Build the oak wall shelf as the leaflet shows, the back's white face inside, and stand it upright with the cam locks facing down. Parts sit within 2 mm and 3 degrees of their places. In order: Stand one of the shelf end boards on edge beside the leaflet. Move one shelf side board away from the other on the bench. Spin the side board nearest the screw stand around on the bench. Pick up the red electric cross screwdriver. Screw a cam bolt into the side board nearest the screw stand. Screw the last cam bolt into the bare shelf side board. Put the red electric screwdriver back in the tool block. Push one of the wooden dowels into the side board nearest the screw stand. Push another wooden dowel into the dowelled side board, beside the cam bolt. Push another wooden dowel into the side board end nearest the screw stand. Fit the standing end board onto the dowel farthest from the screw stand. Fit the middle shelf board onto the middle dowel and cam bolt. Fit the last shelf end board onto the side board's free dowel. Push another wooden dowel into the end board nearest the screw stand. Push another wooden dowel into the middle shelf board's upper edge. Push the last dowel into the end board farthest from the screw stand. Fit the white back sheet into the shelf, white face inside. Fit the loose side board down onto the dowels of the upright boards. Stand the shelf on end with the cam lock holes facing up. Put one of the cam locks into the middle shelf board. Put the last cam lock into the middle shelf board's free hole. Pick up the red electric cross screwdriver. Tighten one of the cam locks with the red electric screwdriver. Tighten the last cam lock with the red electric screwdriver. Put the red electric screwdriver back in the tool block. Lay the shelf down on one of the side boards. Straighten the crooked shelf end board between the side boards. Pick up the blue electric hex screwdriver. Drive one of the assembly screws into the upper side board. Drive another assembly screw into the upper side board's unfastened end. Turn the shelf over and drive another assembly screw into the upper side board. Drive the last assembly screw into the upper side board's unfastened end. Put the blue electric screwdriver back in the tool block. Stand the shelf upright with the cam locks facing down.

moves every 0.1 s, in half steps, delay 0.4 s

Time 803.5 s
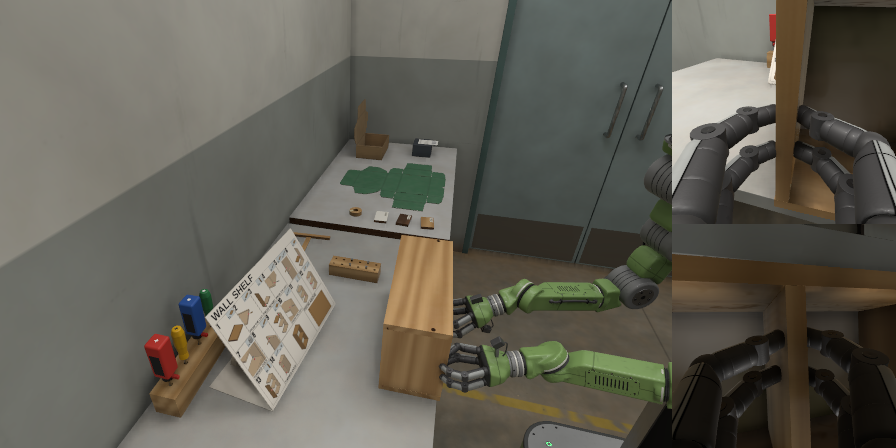C531 R576710460407536496503498400009t519495641i518520646m482517646r482492644e711685470 L567700410401514504504499600009t518516645i518491644m482489644r482515645e691663372

hold
hold
R510512513 L496492487
R507508507t500518488i500456474m500457473r500534476 L497496494t501471485i500534476m500534476r500460476
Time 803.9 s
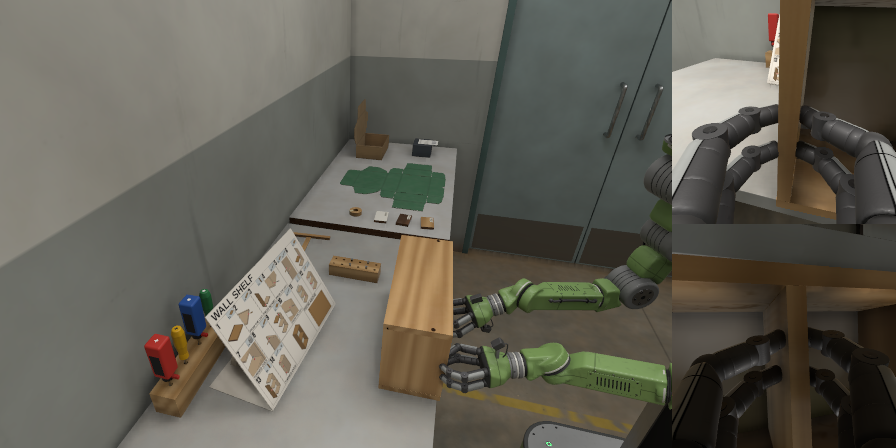C531 R576710460407536496504498400009t519496641i518520646m482517646r482492644e711685470 L567700410401515505505499600009t518517645i518492644m482491644r482516645e692663371

R506506503t500507496i500483494m500483494r500513494 L497498500t500490497i500513494m500513494r500485495
R504502499t500500499i500500501m500500501r500501500 L497500503t500501500i500501500m500501500r500500501
R503500497t500500499i500501500m500502500r500500499 L498500504t500502500i500500499m500500499r500501500
R502500496t500500499i500502500m500502500r500500499 L498500507t500503500i500500499m500500499r500502500
Rt500499499i500502499m500502499r500500499 Lt500503500i500500499m500500499r500502500
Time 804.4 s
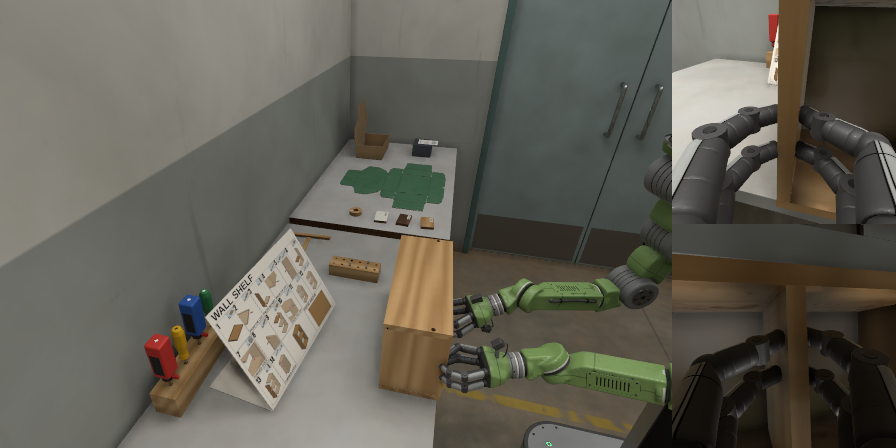C531 R576710460407537496503498400009t519495642i518520647m482517646r482491644e711685470 L567700410401514504504500600009t518517645i518492644m482490644r482516645e691663371

Rt500494501i500505500m500505500r500494500 Lt500506500i500495499m500495499r500506500
Rt500483504i500509500m500510500r500485501 Lt500508501i500486500m500487500r500509501
R501498499t500480504i500506500m500507500r500482501 L501500501t500506501i500483501m500485501r500508501
Rt500487503i500502500r500489502 Li500489502m500490502
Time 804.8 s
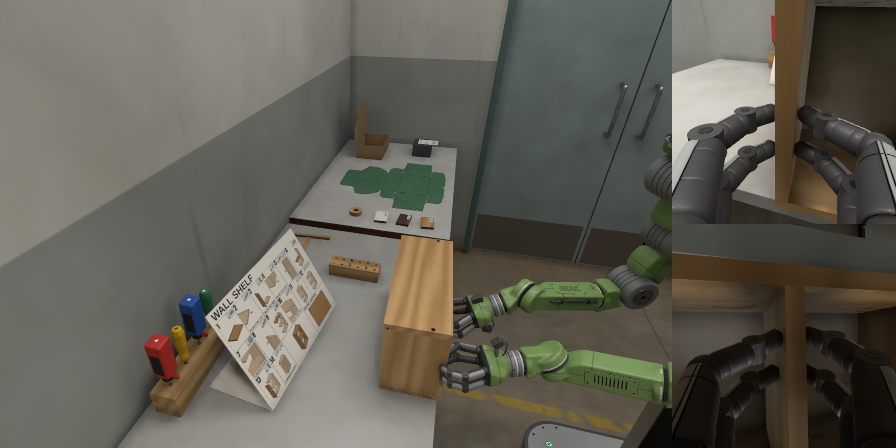C531 R576710459407537497503500400014t519493642i518522647m482519647r482488645e710685470 L567700411401514502502500600016t518519645i518487645m482486645r482517645e690663372

Ri500499500r500496501 Li500496501m500497501r500503500
hold
Rr500501500 Li500501500r500501500
R507498499 L509498497
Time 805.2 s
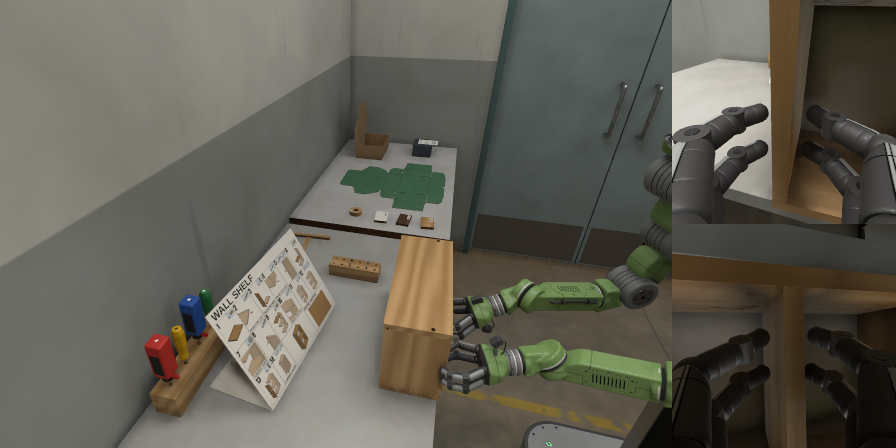C531 R576710459407538497503500400036t519477645i518529647m482527647r482476646e710685470 L567700411401514502502500600035t518527646i518476645m482475645r482525646e690663372

R516498496 L516498496
R527498494 L526498495
R536498491 L536498494
R543498490 L546498490
R550500488 L550498488
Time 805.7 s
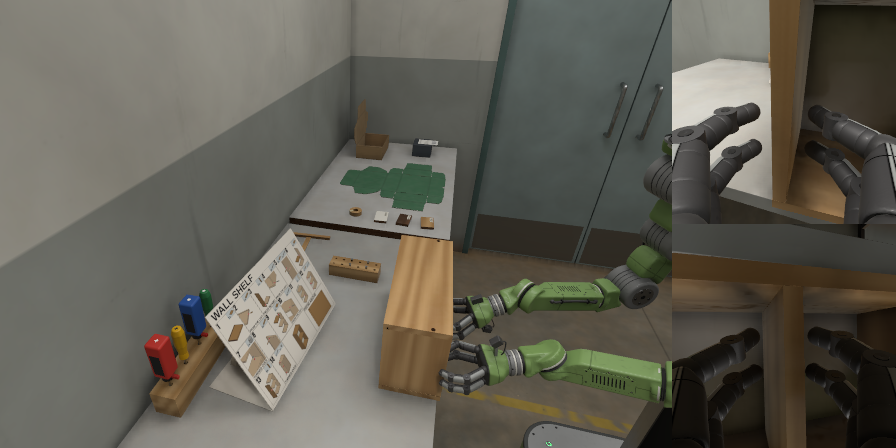C531 R576710459407538497503500400041t519472646i518528647m482528647r482472647e711685470 L567700411401514502502500600040t518528646i518472646m482472646r482528646e690663372

R550500488 L550498488
R546500490 L544498488
R534500492 L533500491
R521500496 L520500495
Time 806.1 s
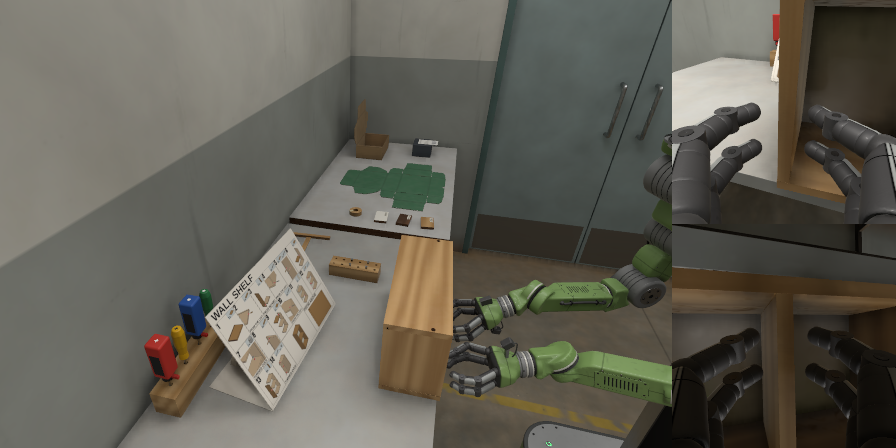C531 R583709457407538497503500400040t519472646i518528647m482528647r482472647e717684471 L574700409401514502502500600040t518528646i518472646m482472646r482528646e695662368

R509500497 L510500499
hold
hold
hold
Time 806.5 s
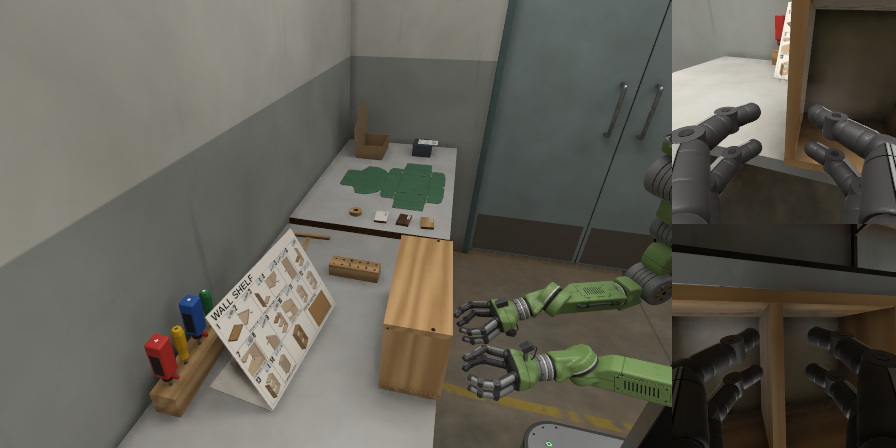C531 R592710455407538497503500400040t519472646i518528647m482528647r482472647e726683473 L584700407401514502502500600040t518528646i518472646m482472646r482528646e701660363

hold
hold
L501498499
L504496499
R500500500 L504496499
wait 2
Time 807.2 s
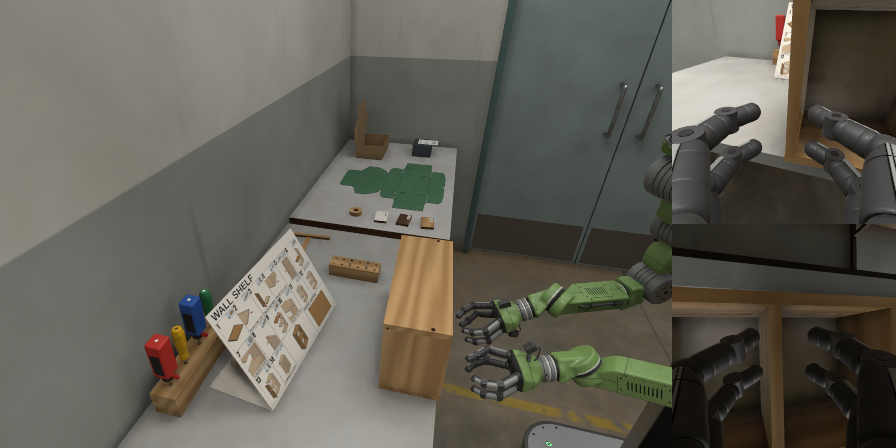C531 R593710455407538497503500400040t519472646i518528647m482528647r482472647e727683473 L585700407401514502502500600040t518528646i518472646m482472646r482528646e702660362

R498470486506504500500e500498500 L498468504507504507500t500504500i500497500m500497500r500504500e511508495
R495438472511510497500e474502505 L496436510515508513500t500505500i500495500m500495500r500505500
R494416467514514498500 L493414513519510517500
R494410473514516498500 L490410512521512519500
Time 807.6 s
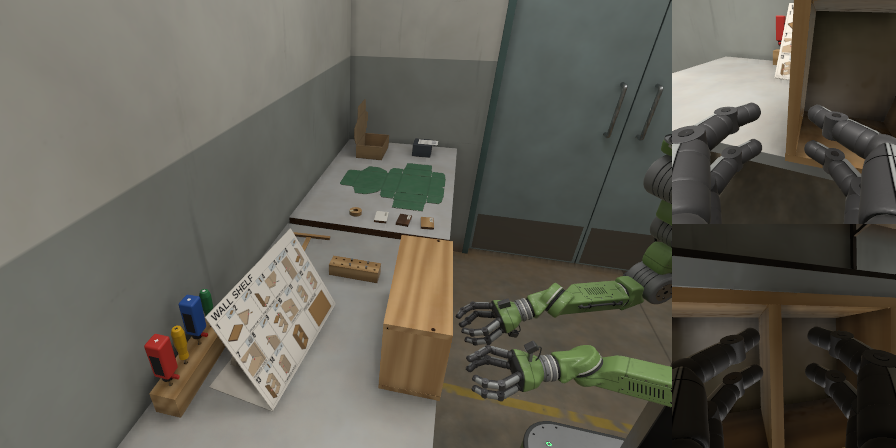C531 R593710455407538497503500400040t519472646i518528647m482528647r482472647e727683473 L585700407401514502502500600040t518528646i518472646m482472646r482528646e702659362

R495424483511514497500 L491424511518510516500
R497442494509510497500 L494444508515506513500
R497438506509510497500 L493438510514506514500
R497424514510514496500 L488422514517508517500
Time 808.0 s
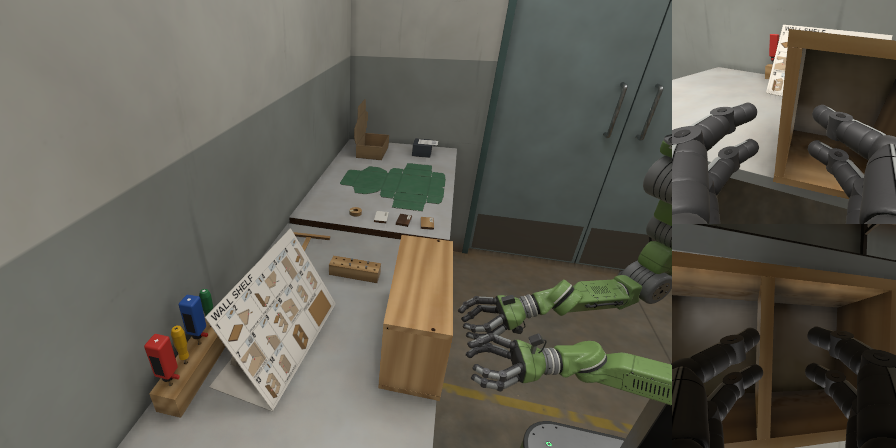C531 R592699451408538505497507400040t519472646i518528647m482528647r482472647e722684474 L584688409400506507507491599048t518532646i518468646m482468646r482532646e705660360

R500430517509514497500 L486412514522508518500
R501446521507510499500 L486412514524508516500
R499446531506510497500 L487428512521506513500
R502438542507514496500 L488446511517502509500
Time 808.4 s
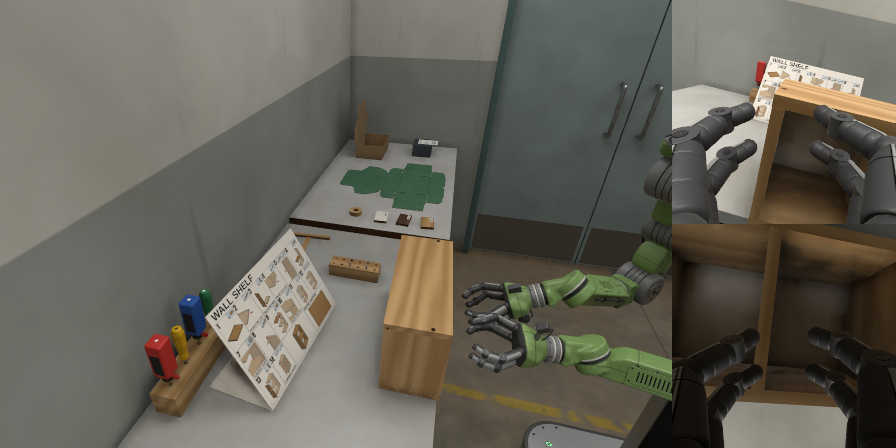C531 R592684449409539516489514402040t519472646i518528647m482528647r482472647e714683471 L582673411401494513514480597049t518533646i518467646m482467646r482532646e707661361

R503432555507516496500 L486444511520500506500
R504432565506516497500 L480434514524500505500
R503446558503512497500 L480444514523500501500
R503460547503508497500 L483462511518498496500
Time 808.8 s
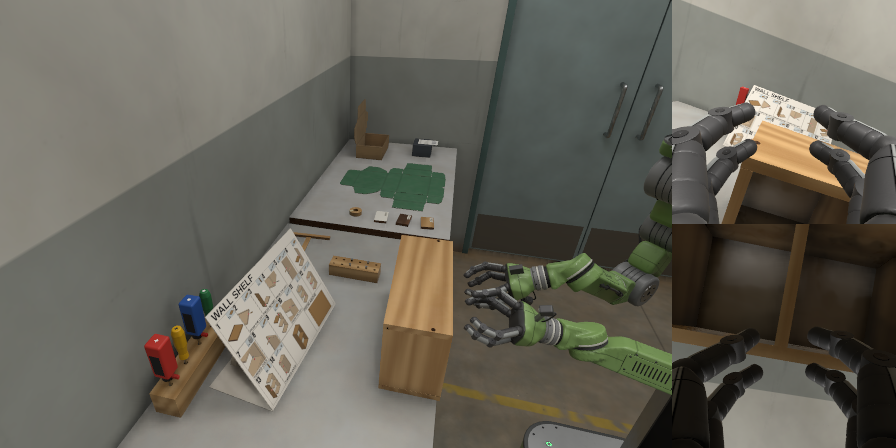C531 R591671454412540526481520404040t519472646i518528647m482528647r482472647e708681468 L579655414403480516522467592049t518533646i518467646m482467646r482532646e705663363

R504460551503508497500e472496496 L480468511519494491500
R504452562503510497500 L476468515522492485500
R504448574503512497500 L476472518522492476500
R505448578504512496500 L477478519520490472500
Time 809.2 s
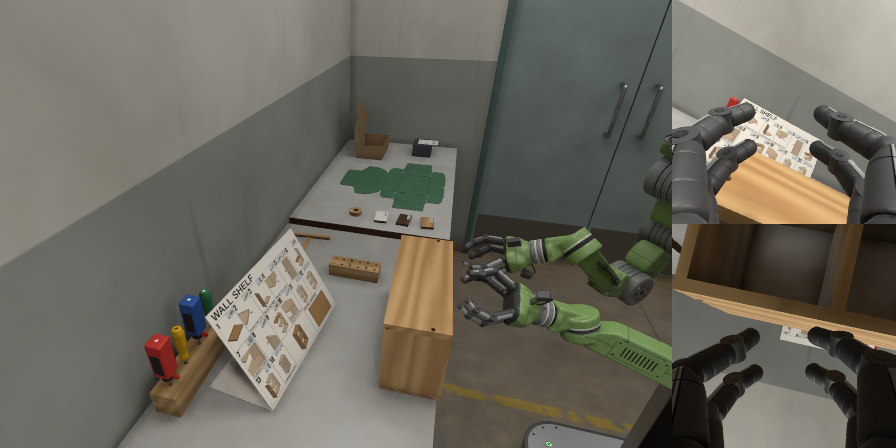C531 R592658467416541536472525407040t519472646i518528647m482528647r482472647e702678466 L575643416404475513524453585049t518533646i518467646m482467646r482532646e699662366

R506456564503508497500 L481484518516492471500
R507466548501506499500 L485486517515494472500
R506462552503508497500 L488484517511496473500
R506454564503508497500 L490484515511496473500
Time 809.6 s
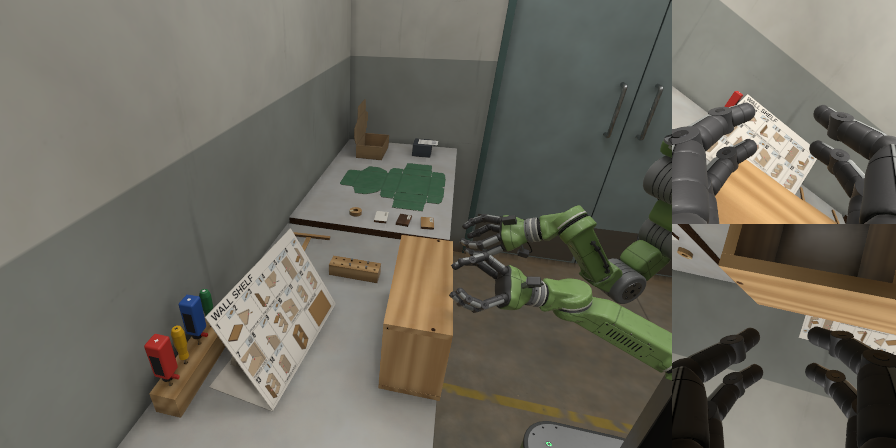C531 R592648480420542543466527410040t519472646i518528647m482528647r482472647e695676466 L569637419401484505513439578049t518533646i518467646m482467646r482532646e692656370

R507450577503508497500 L488480517512498469500
R507450579503508497500 L485478519512500466500
R507460565502508496500 L488478520509502469500
R506470550502506496500 L491480517508502473500
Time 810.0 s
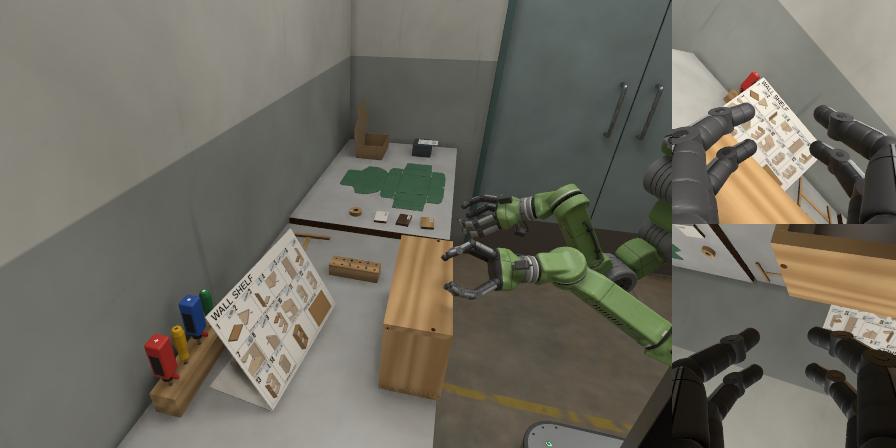C531 R593640493424543548462530412040t519472646i518528647m482528647r482472647e689672468 L565635422400504499496430571049t518533646i518467646m482467646r482532646e684654376

R506468555503506497500e467482523 L493482513506504472500
R507462565503506497500 L491482511506504469500
R507466562503506497500 L490484510505506470500
R506474555501506499500 L490488510504508472500
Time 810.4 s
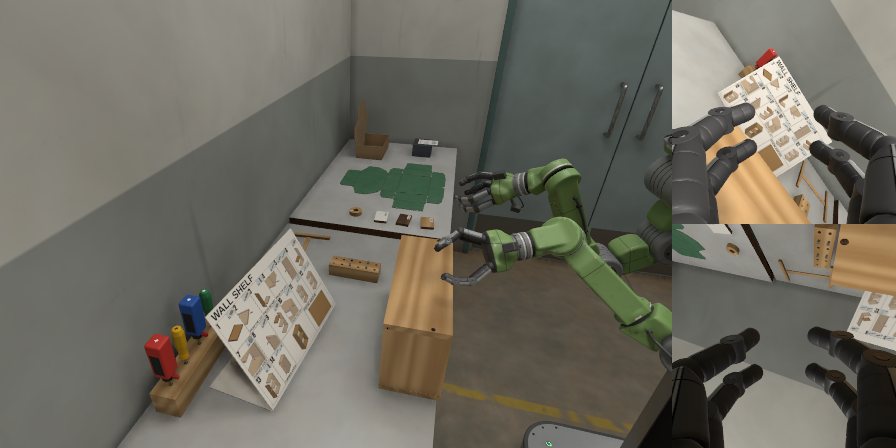C531 R594630509427544553458532415040t519472646i518528647m482528647r482472647e681667472 L562631426404527499479427565049t518533646i518467646m482467646r482532646e675651384

R506476555500506497500 L488490508502508470500
R507474562500504497500 L490494507501508469500
R508470581502506496500 L489498505498510466500
R509470596502508496500 L489504503497512465500
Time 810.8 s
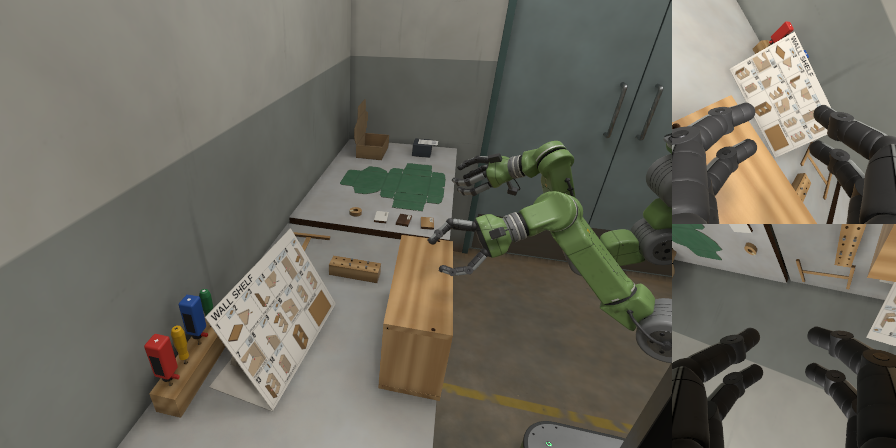C531 R595623522431545556456535417040t519472646i518528647m482528647r482472647e675662478 L560629429411546503466430563049t518533646i518467646m482467646r482532646e665645390

R510472604499506496500 L490508501498512469500
R512476602499506496500 L492510500498510474500
R512482594500506497500 L496506498499506484500
R511488581500506497500 L501500499
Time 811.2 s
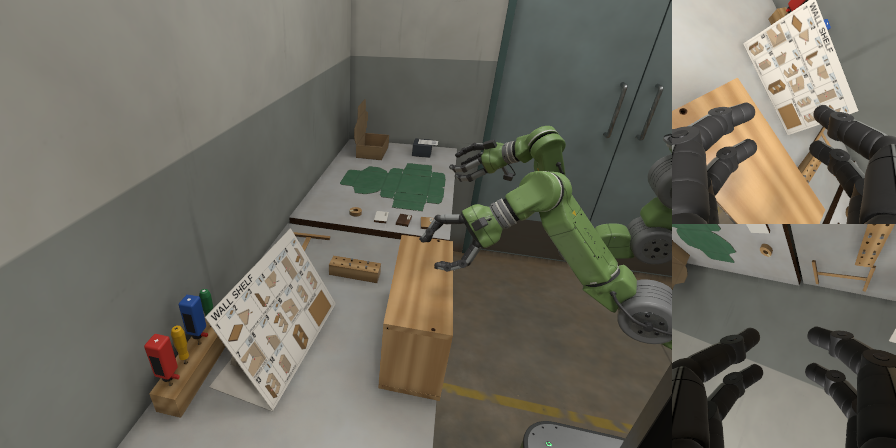C531 R596618537434547559453536419040t519472646i518528647m482528647r482472647e671656486 L557628431425565509455440566049t518533646i518467646m482467646r482532646e655636394

R510492562500504497500
R509492553500504497500
R507496568497504497500
R508498589497504497500
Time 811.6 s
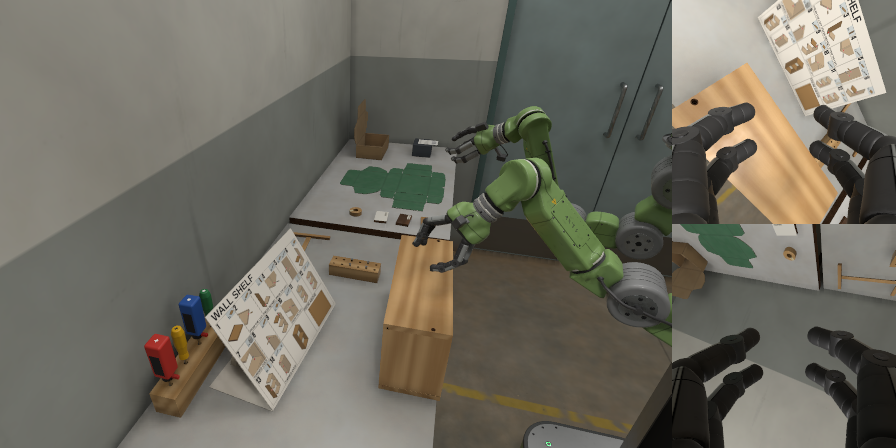C531 R597614559439550561451537421040t519472646i518528647m482528647r482472647e669648499 L555630432439578512449450570049t518533646i518467646m482467646r482532646e648628395

R512502602497506494500
R512504605497506494500
R512504594496504496500
R511504575497504497500
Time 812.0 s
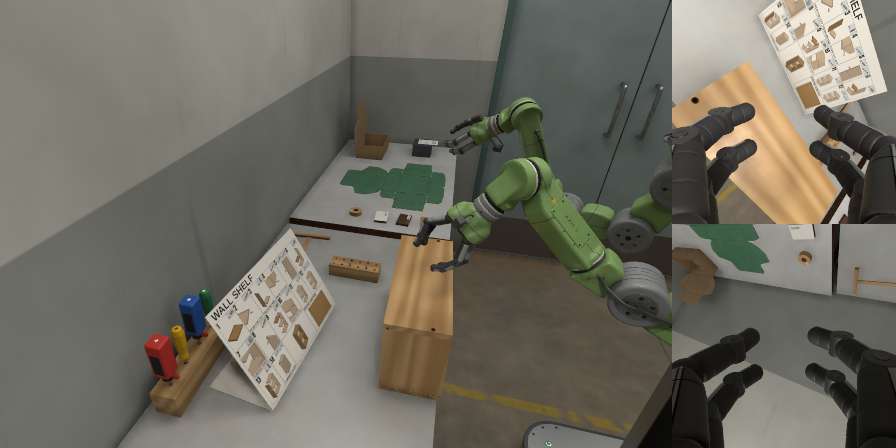C531 R599612574442552562450537422040t519472646i518528647m482528647r482472647e668643507 L556630432439579512449450570049t518533646i518467646m482467646r482532646e648628395

R508502540
Re494502511 Le467540518
R502498496
R499498496500500500500
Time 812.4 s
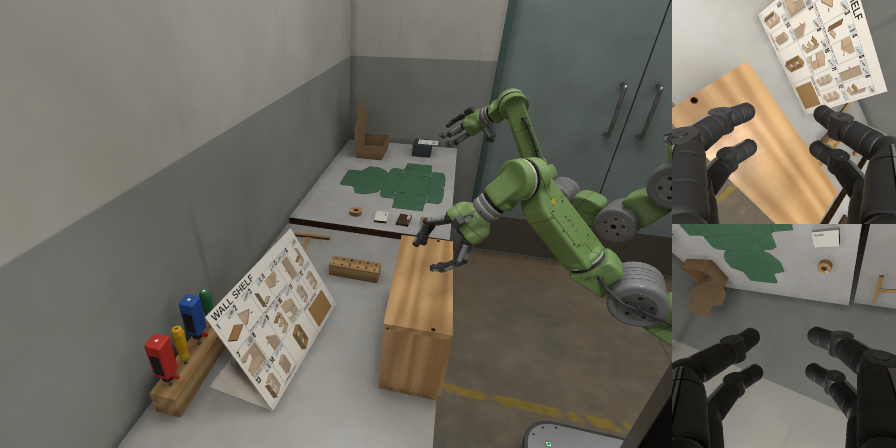C531 R601614596446557562449536422040t519472646i518528647m482528647r482472647e668636519 L555631432439579512449450570049t518533646i518467646m482467646r482532646e648628395

Re499498499 Le493504504
hold
hold
hold
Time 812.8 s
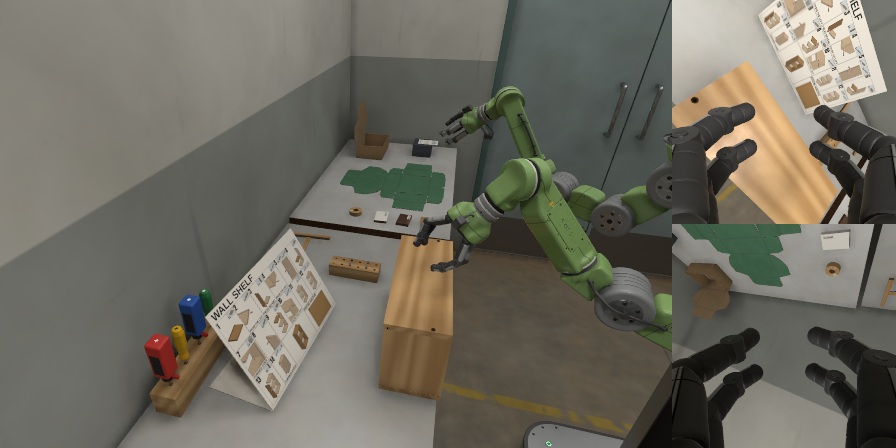C531 R601614602447557563448537423040t519472646i518528647m482528647r482472647e669634522 L556630432439578512449450570049t518533646i518467646m482467646r482532646e644633397

hold
L500498494
R500496494 L502498493
hold
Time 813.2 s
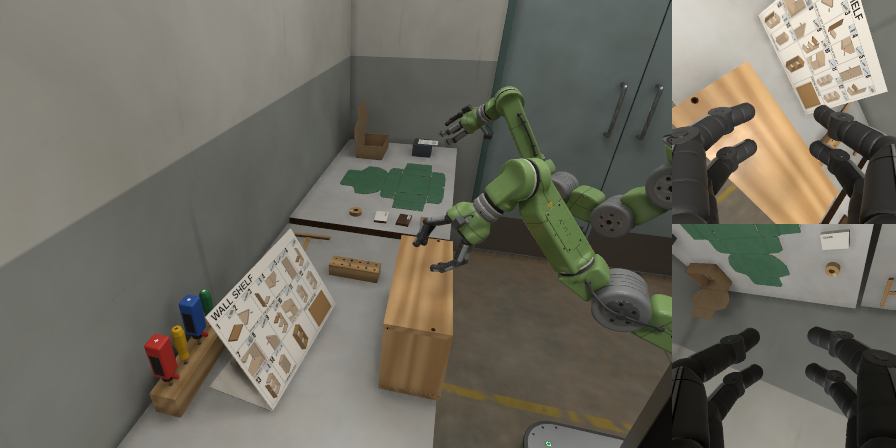C531 R601614602447558563448536423040t519472646i518528647m482528647r482472647e669634521 L555630432439579512449450570049t518533646i518467646m482467646r482532646e643634398

hold
hold
B501500500
B504501500
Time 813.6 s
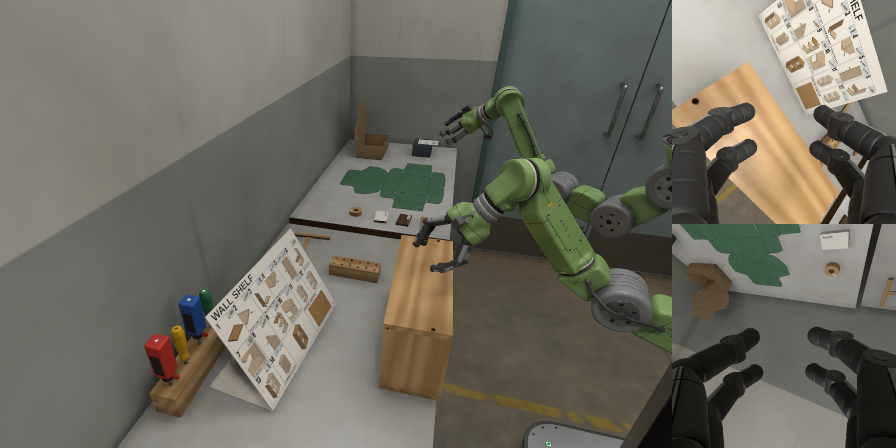C531 R601614601447558563448536423040t519472646i518528647m482528647r482472647e669634521 L555630432439579512449450570049t518533646i518467646m482467646r482532646e643634397

B509502500
B515502500
B520503500
B524504500
B528505499
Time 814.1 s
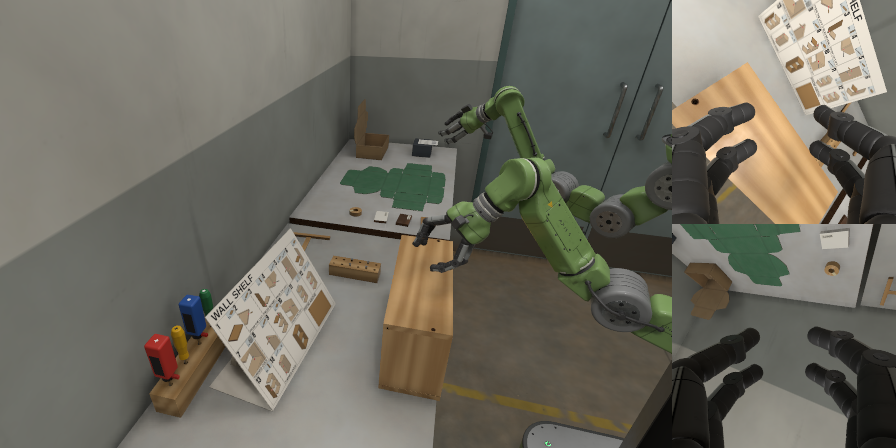C531 R601614601447558563448536423040t519472646i518528647m482528647r482472647e668634521 L555630432439578512449450570049t518533646i518467646m482467646r482532646e643634397

B532505499
B536506500
B540506500
B544507499
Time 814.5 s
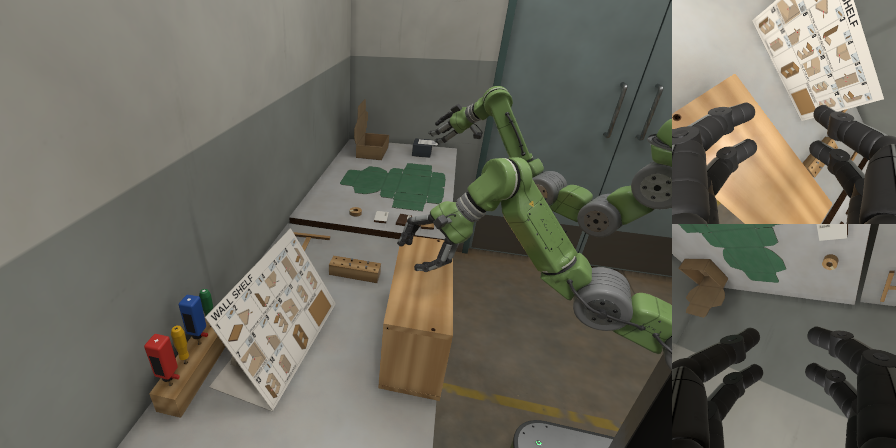C531 R591614602447558563448536423040t519472646i518528647m482528647r482472647e660634522 L545631433439579512449450570049t518533646i518467646m482467646r482532646e634634398

B547507499
B549508500
B551508500
B553509499
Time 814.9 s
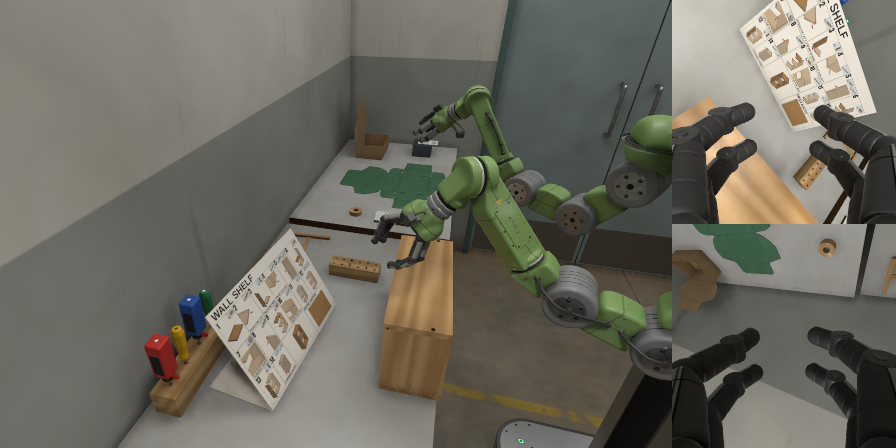C531 R575614604447558563448536423040t519472646i518528647m482528647r482472647e644634524 L529630435439578512449450570049t518533646i518467646m482467646r482532646e619634400

R504496496 B555509499
B556509500
B557509500
B558509499
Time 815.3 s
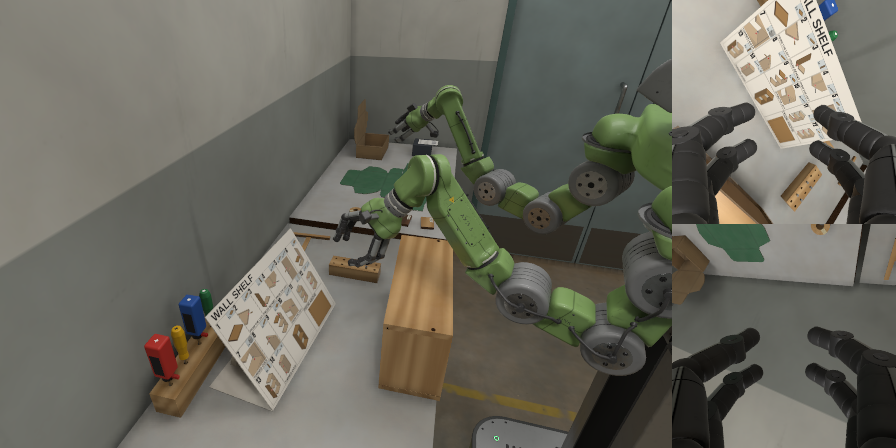C531 R554614607448558563448536423040t519472646i518528647m482528647r482472647e623634526 L507630437439579512449450570049t518533646i518467646m482467646r482532646e598634402

B557509499
B556509499
B555509500
B554509500
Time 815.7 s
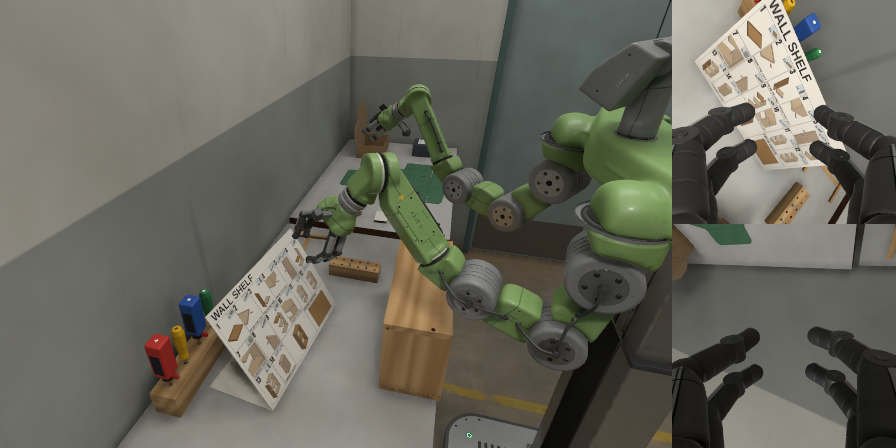C531 R530614609448558563448536423040t519472646i518528647m482528647r482472647e600634529 L483630440439579513449450570049t518533646i518467646m482467646r482532646e574634405

B552508500
B550508499
B548508499
B544507499
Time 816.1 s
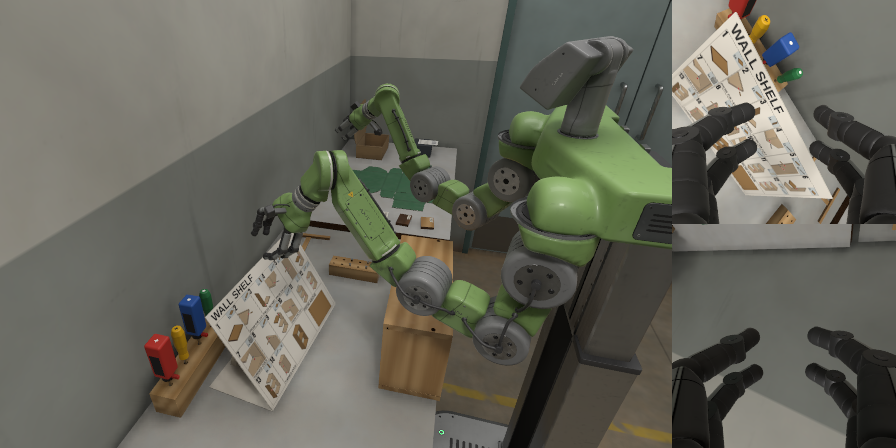C531 R505614612448558563447536423040t519472646i518528647m482528647r482472647e575634532 L459630443439579513450450570049t518533646i518467646m482467646r482532646e549634408

B541506500
B537506500
B534506499
B529505499
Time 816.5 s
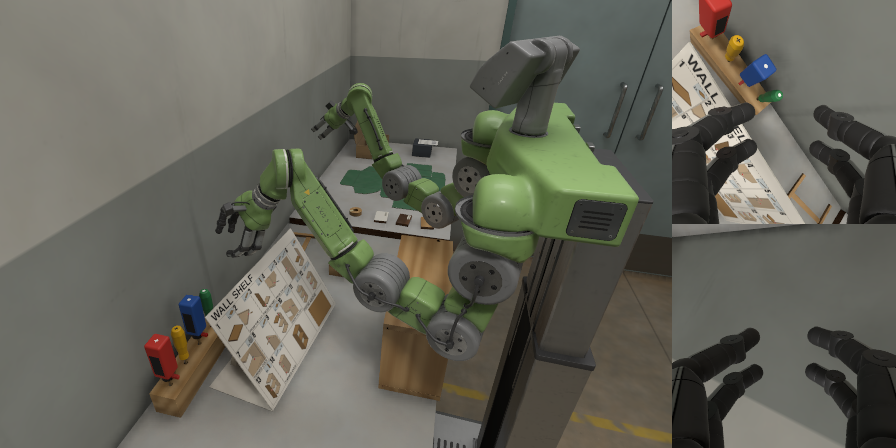C531 R484614615448558563447536423040t519472646i518528647m482528647r482472647e554634534 L437631446439579513450450570049t518533646i518467646m482467646r482532646e527634410

B524504500
B520503500
B515502500
B511501500
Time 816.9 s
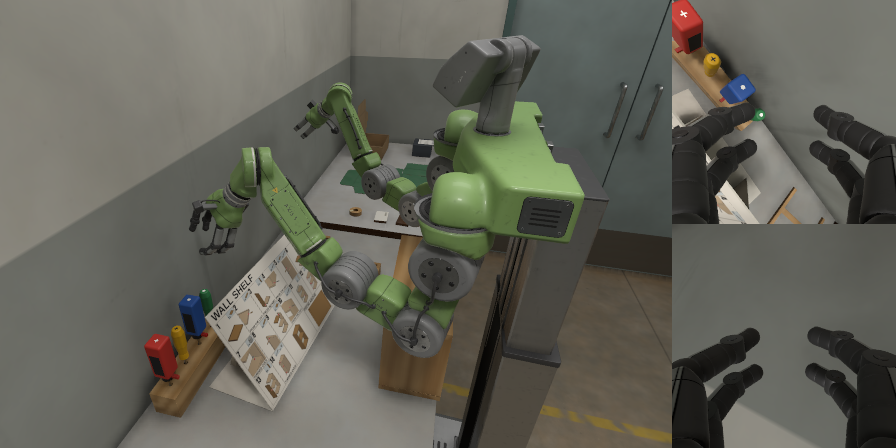C531 R469614617448558563447536423040t519472646i518528647m482528647r482472647e537634536 L421630448439579513450450570049t518533646i518467646m482467646r482532646e511634412

hold
hold
hold
hold
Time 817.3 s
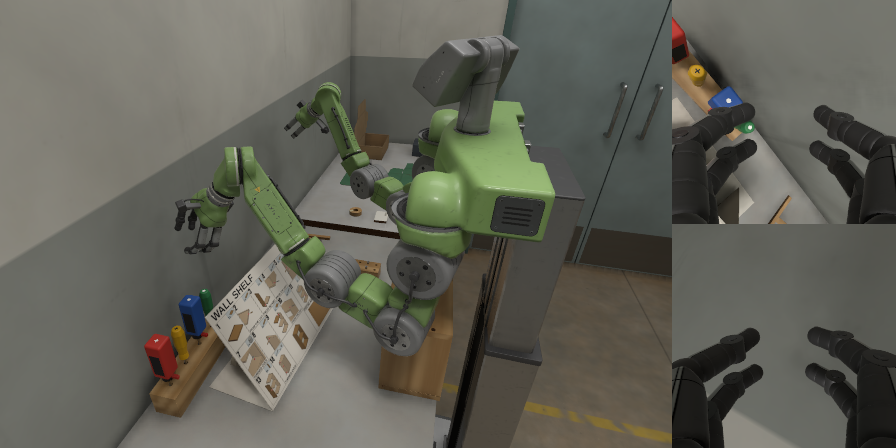C531 R461614618448558563447536423040t519472646i518528647m482528647r482472647e528634537 L413631449440579513450450570049t518533646i518467646m482467646r482532646e502634413

hold
hold
hold
hold
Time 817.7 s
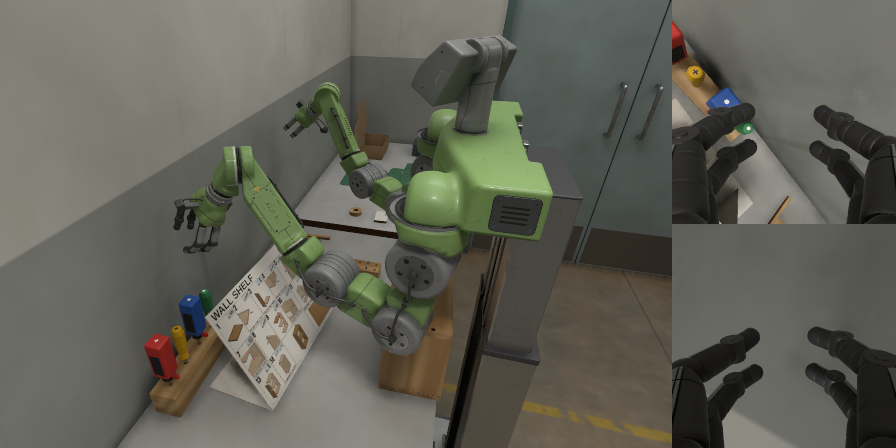C531 R461614618448558563447536423040t519472646i518528647m482528647r482472647e527634537 L413630449439578513450450570049t518533646i518467646m482467646r482532646e500634414

hold
hold
L497510497497504491500
L490520498496508482500
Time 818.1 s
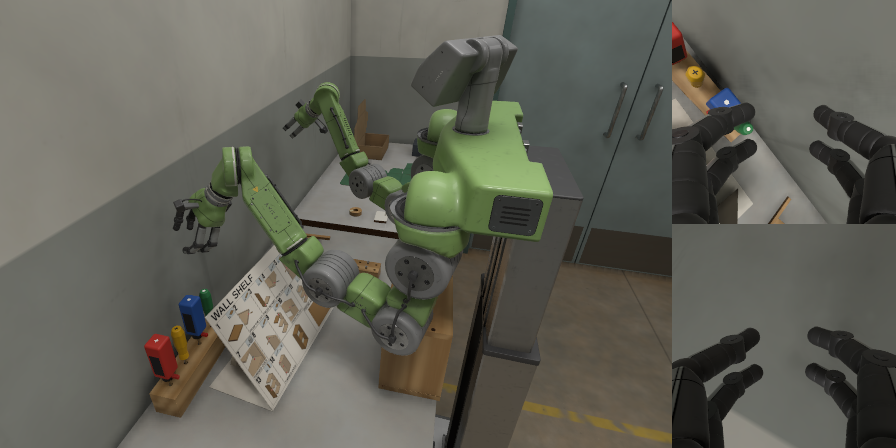C531 R460614618448558563447536423040t519472646i518528647m482528647r482472647e527634537 L413631449440579513450450570049t518533646i518467646m482467646r482532646e500634414

L487524498495508480500
L490524498495506480500
L492528494493508479500
L492532491494510476500
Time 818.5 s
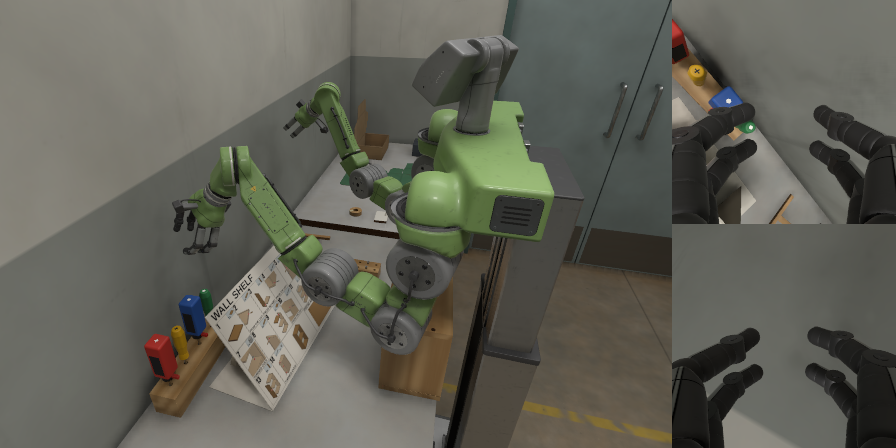C531 R461614618448558563447536423040t519472646i518528647m482528647r482472647e527634537 L412632449443581513449453572049t518533646i518467646m482467646r482532646e500633414

L493536490494508476500
L493534490493506479500
L493536490493506481500
L492542488492506480500
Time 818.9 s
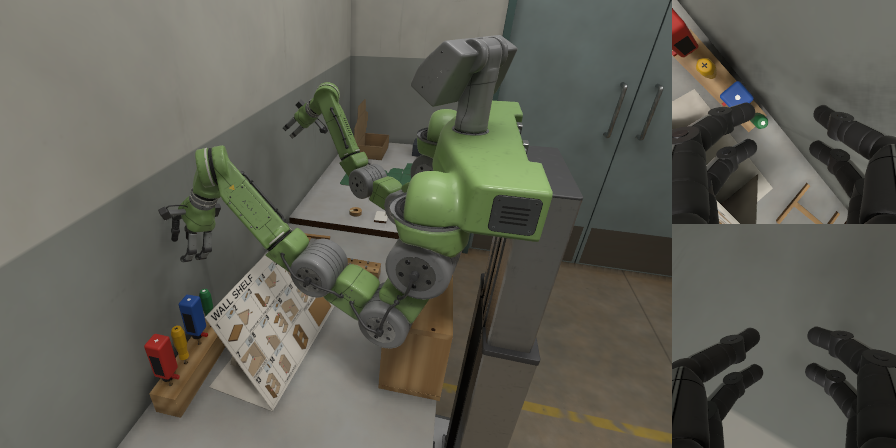C531 R460614618448558563447536423040t519472646i518528647m482528647r482472647e527634537 L410638449458590512447465577049t518533646i518467646m482467646r482532646e494627414

L492550486492506477500
L490552484492508477500
L493546484492506480500
Re499500499 L498538483495504483500e472504502
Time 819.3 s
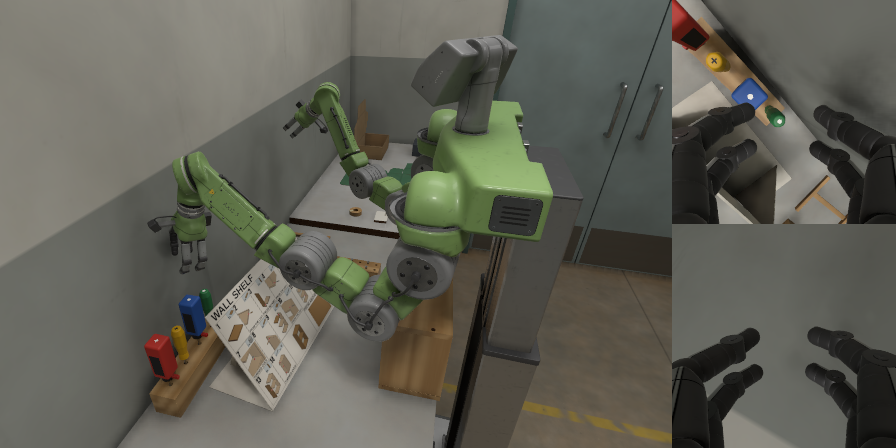C531 R460614618448558563447536423040t519472646i518528647m482528647r482472647e527634537 L409647447474596509446478581049t518533646i518467646m482467646r482532646e489622414

L501544472493502481500e475508497
L505544459493500481500t501501501e482506490
L506528469496500487500e489502491
Le494502497
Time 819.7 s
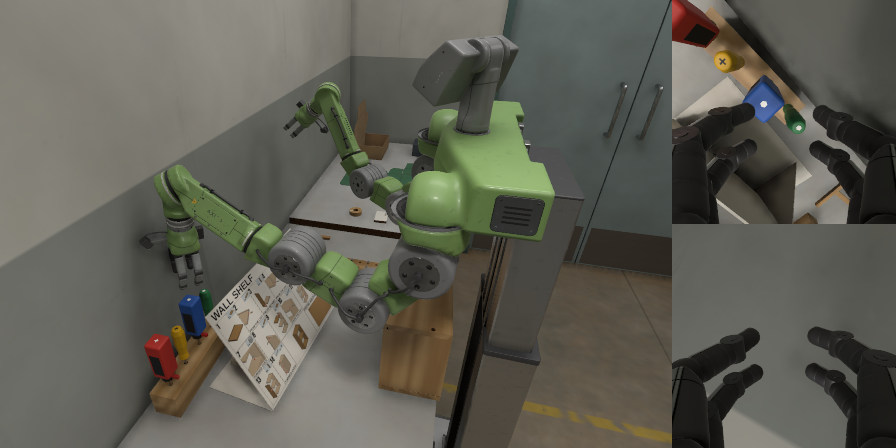C531 R461614618448557563447536423040t519472646i518528647m482528647r482472647e527634537 L408657444489599504448491585049t518532646i518467646m482467646r482532646e483620414

hold
hold
hold
hold
